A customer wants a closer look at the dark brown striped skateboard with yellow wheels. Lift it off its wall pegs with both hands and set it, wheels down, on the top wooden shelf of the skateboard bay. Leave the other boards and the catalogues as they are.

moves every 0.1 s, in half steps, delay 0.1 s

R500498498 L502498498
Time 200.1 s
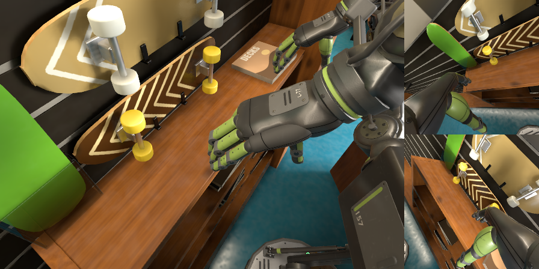C551 R562590376501600499401501515096t515488623i521606624m504606625r487607622l472604602e631591408 L519573300500600501599500486096t515512623i521394624m504394625r487393622l472396602e547546222

Rt507504501i500503499m500501500
Rt537527501i501509496m500509499r500504499
Rt558557487i503525486m500522495r499513495l497504497
R501498496t551582467i505530479m500539482r497528485l494509493 L499500496
Rt511588453i505530475m500536479r496531480l490516486
Rt486562463i503516485r496522484l491516485
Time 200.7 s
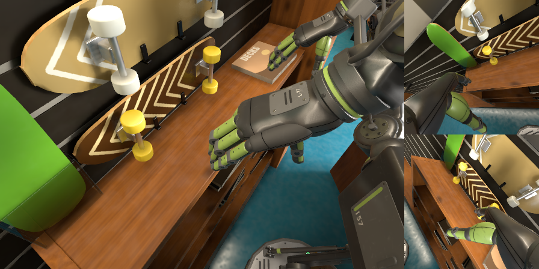C551 R562590376501600499401501515065t579554604i525631610m504638615r486627613l468608600e631591408 L519573300500600501599500486096t515512623i521394624m504394625r487393622l472396602e547546222

Rt479532481i501505494r498509492l494508492
Ri500499500m501500499l497503496
Ri499481511m501488509r500495504l499500499
Rt502498502i498459510m501463516r502477513l501492504
Rt505495503i497449501m500447509r503453512l504473508
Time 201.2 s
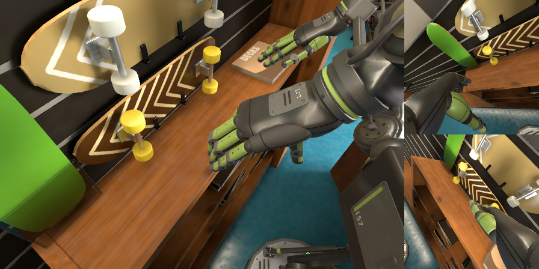C551 R562590376501600499401501515020t559601576i526629610m505644609r483639603l461617592e631591408 L519573300500600501599500486096t515512623i521394624m504394625r487393622l472396602e547546222

Rt505495503i498462492m500448498r503450503l506458502
Rt504497501r502463494l505464495
Rt502499500i500494496
Rt501499500m500496498r500493496
Rr500497497l501497498
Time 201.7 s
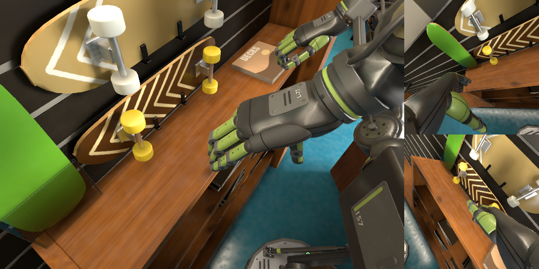C551 R562590376501600499401501515000t565596579i523581605m505586612r487582608l468572594e631591408 L519573300500600501599500486096t515512623i521394624m504394625r487393622l472396602e547546222

Rr500498498 Lt507496501i500497499m500499500
Lt537473501i501491496m500491499r500496499
Lt558443487i503475486m500478495r498487495l497496497
Lt551418467i505470479m500461483r496472485l494491493
Lt511412453i505470475m500464479r496469480l490484486
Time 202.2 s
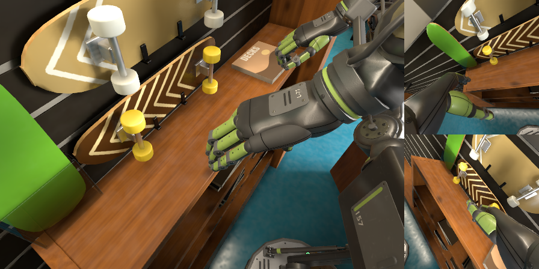C551 R562590376501600499401501515000t565595579i523581605m505584611r487579606l469569592e631591408 L519573300500600501599500486082t564476619i523379617m504378623r486384619l471395602e547546222

Lt486438463i503484485l491484485
Lt480468481i501492491m501491491r498489489l493487487
Ll497495493
Rt501499500l499498500 Lt492495499i500497497l498497496
Rt511495491l500494503 Lm500499499r500499499
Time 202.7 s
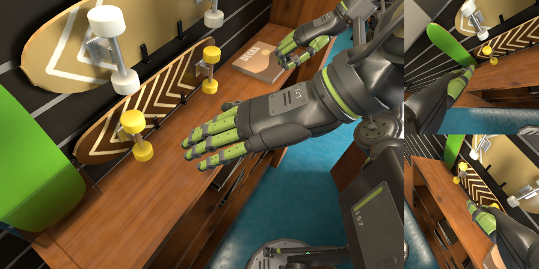C551 R562590376501600499401501515000t565595579i523581605m505584611r487579606l469569592e631591408 L519573300500600501599500486031t561399576i526360601m505347602r482356598l461378586e547546222

Rt511495490l502494503 Ll500499499
Rt523488490l503495503 Lt498499498i500499499
Rt536470489l500510503 Li500499499
Rt534467489l498513503 Lt500499499
Rt525469488l497513502 Li500499498
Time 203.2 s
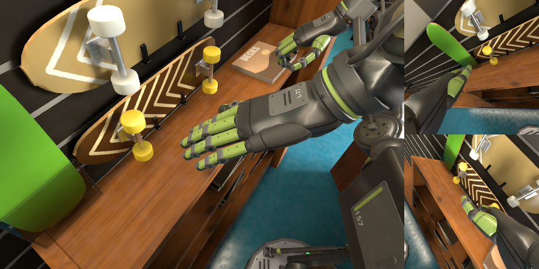C551 R562590376501600499401501515000t598575567i523581605m505584611r487579606l470568597e631591408 L519573300500600501599500486030t555396574i526357598m505346602r482355598l460377585e547546222

Rt515473488l497513500
Rt511474488l497514499
Rt508474488l498514499 Li500500499
Rt506474488l498513498 Li500500499
Rl498510498
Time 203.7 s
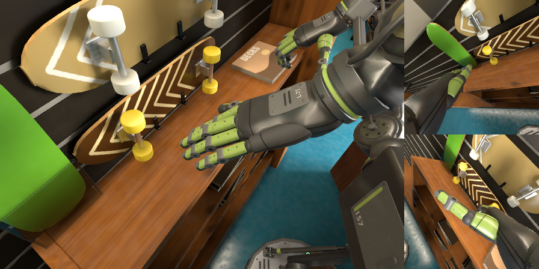C551 R562590376501600499401501515035t621533548i523581605m505584611r487579606l466590597e631591408 L519573300500600501599500486028t556396574i526360601m505346602r482355598l460377585e547546222

Rl498508498 Li500499499
Rl499506499 Li501496495
Rl499505500
Rl500505500
R501496496l499505499
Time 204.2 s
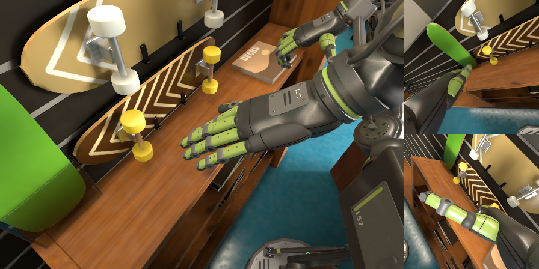C551 R562590376501600499401501515048t623519541i523581605m505584611r487579606l463603595e631591408 L519573300500600501599500486028t556396574i526360601m505346602r482355598l460377585e547546222

Rl499505499 Li500497496
R499496496l499505498
Rl499505498
Rl499505498
R499498494498498500500 L500498498502500500500
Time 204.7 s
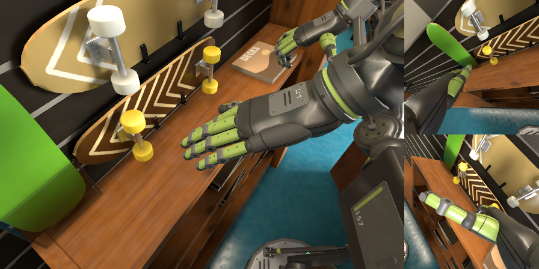C551 R562590376501600499401501515049t623519541i523581605m505584611r487579606l462612592e631591408 L519573300500600501599500486028t556396574i526360601m505346602r482355598l460377585e547546222

R490496490485492499500l499504498 L493502497509498496500
R480496486473484498500l499504498 L487506497519496492500
R467498483460478495500l499504498 L478510503528496486500
R459500482449474493500l500504497 L473512506533496482500
R451504484441474493500l500504497 L469516509537496482500
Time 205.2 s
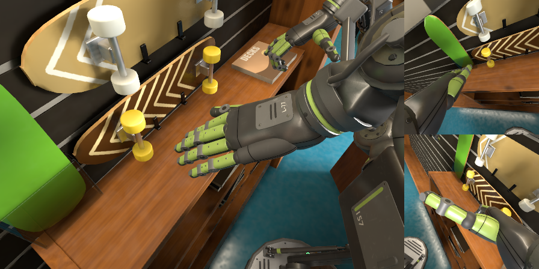C551 R556590372506595471400506498049t623519541i523581605m505584611r487579606l461618589e625595411 L516575301509598520599493488028t556396574i526360601m505346602r482355598l460377585e541551216

R449508483437478491500l499504497 L472516510539496481500
R449510483432482488500l499503497 L472516510541496481500e469540460
R448510485431488486500 L475516508541496481500e472542459
R448514485433494484500l500501499 L477516505541496481500e471546459
R448518485433500482500 L477516507541498481500e471550461
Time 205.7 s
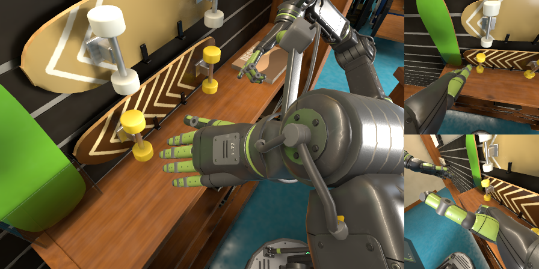C551 R542592367523559422403510479049t623519541i523581605m505584611r487579606l460623585e616605414 L508579306524580554597480487028t556396574i526360601m505346602r482355598l460377585e532562204

R446520487434506478500 L475516508540498479500
R446522489435512475500 L477516507540498479500
R449522491437518475500e475596497 L479514507538498479500
R451526490439522473500e490598490 L479516509538496479500
R454526494444526469500 L481516508540496479500
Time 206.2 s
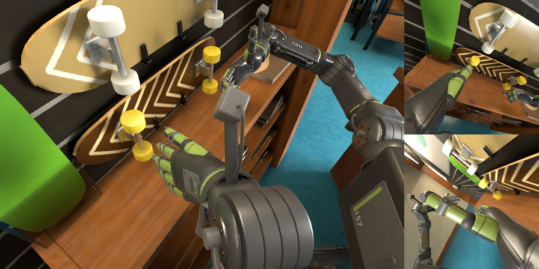C551 R526597363518498402404520482049t623519541i523581605m505584611r487579606l460623585e611625414 L502583310535549580592468479028t556396574i526360601m505346602r482355598l460377585e526577196

R456528495446530469500 L481516506540498479500
R458528497448534468500 L480516504538498477500
R461528498449538466500 L481516506538498477500
R461530500451540466500 L481516508538496475500
R462530502456542467500 L483516508538496475500e490548494
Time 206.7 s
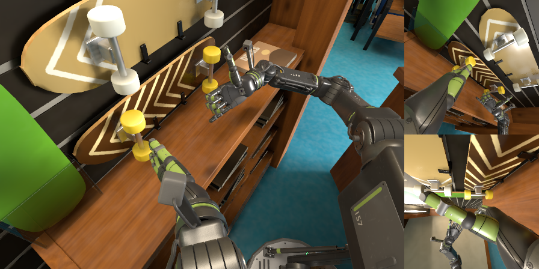C551 R513604364478451415410545498049t623519541i523581605m505584611r487579606l460623585e619640409 L496587313540509591585459467028t556396574i526360601m505346602r482355598l460377585e521593191

R462528504458544466500 L483514508538496475500
R462526504459546464500 L483516508535496474500
R462526506459548464500 L484516510535496472500
R463528508461548464500 L486514509535494472500
R463530508463548463500 L486514509535494472500
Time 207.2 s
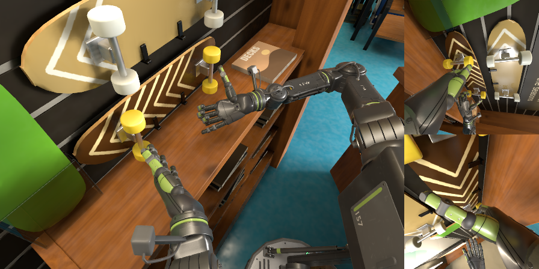C551 R502611368435441452429570510049t623519541i523581605m505584611r487579606l460623585e622625412 L492589316534472590576452456028t556396574i526360601m505346602r482355598l460377585e519604192

R463534510465548461500 L488514509532494470500
R463532516466550458500e405402498 L488512509532492468500
R463530518468550458500e397390486 L488510509532492468500
R464528522472550457500e400396473 L487510507530490469500
R464530520473550453500 L489510506528488467500
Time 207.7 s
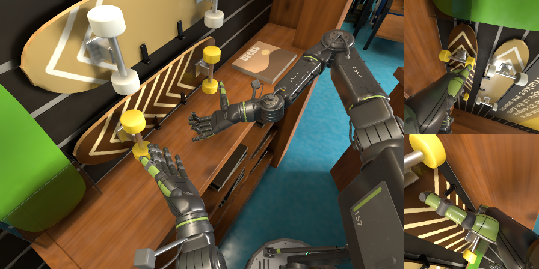C551 R489622375406469511469595507049t623519541i523581605m505584611r487579606l460623585e595594412 L486592319513436576564447445028t556396574i526360601m505346602r482355598l460377585e517605197

R462528523475548450500 L489508506526484468500
R462526525477544450500 L491508506526482470500
R466524522479538453500 L493506508523482472500
R472522521483532459500e439468454 L493504506517482476500
R479518517484526467500 L497502503512484481500
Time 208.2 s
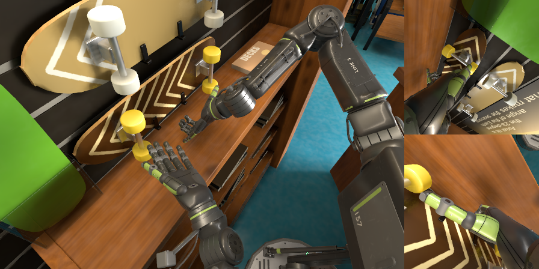C551 R479631383414515548512599491049t623519541i523581605m505584611r487579606l460623585e574575398 L482594320482422560558443442028t556396574i526360601m505346602r482355598l460377585e513606206

R484514512488518474500 L498502502509488486500
R493506504495510485500
hold
hold
hold
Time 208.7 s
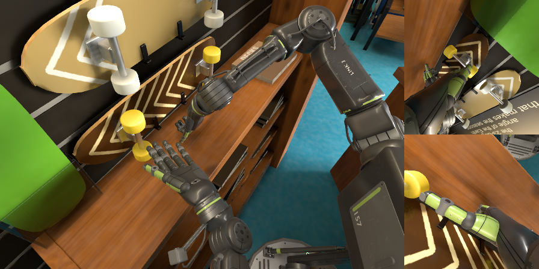C551 R477633385421528555523596485048t623519541i523581605m505584611r487579606l460623585e569574394 L481595321474421556558441443028t556396574i526360601m505346602r482355598l460377585e513607209

hold
L503496497
R504496499 L503494495
R504496499 L503494495
hold
hold
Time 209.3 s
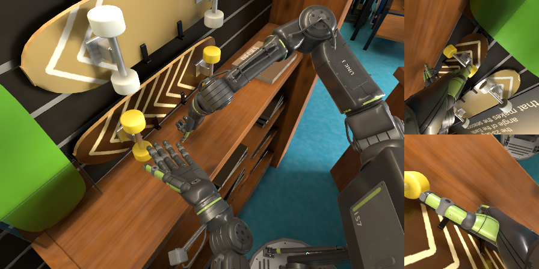C551 R477633385421528555523596485048t623519541i523581605m505584611r487579606l460623585e570574394 L481594321474421556558441443028t556396574i526360601m505346602r482355598l460377585e513606209

hold
R487504513495500495500 L493496504
R468510532491500488500 L484496512
R456512541491500486500 L475496518
R452512541491500486500 L468494521
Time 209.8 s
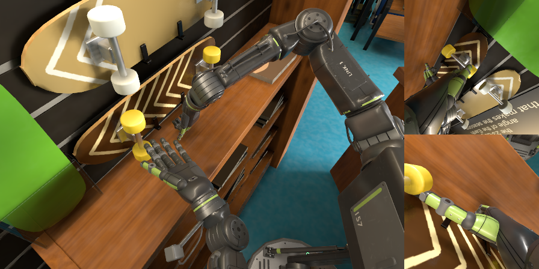C551 R471636391423536553530593480049t623519541i523581605m505584611r487579606l460623585e566576393 L478594323475421556558441443028t556396574i526360601m505346602r482355598l460377585e512607211

R455506537492500490500 L470494521
R461500527494498493500 L475494518
R473498518497498497500 L482494512
R482494510499500496500 L487494507
R491482506497502497500 L493490504e499494513
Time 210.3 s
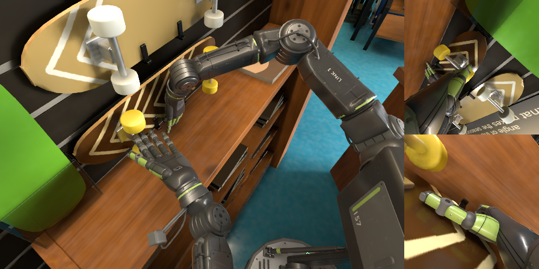C551 R461637398426544551537590475048t623519541i523581605m505584611r487579606l460623585e558580390 L471593328475421556558441443028t556396574i526360601m505346602r482355598l460377585e511608216

R496470501497502495500 L498484500e500486508
R498464502497502495500t500498502 L500474500e501482504
R500462500500502498500t499497503 L500466500e501478506
R503450497t499495504 L505460497i501498497e502476502
R507440494503500505500t498494505 L512462491i501498496e502478502
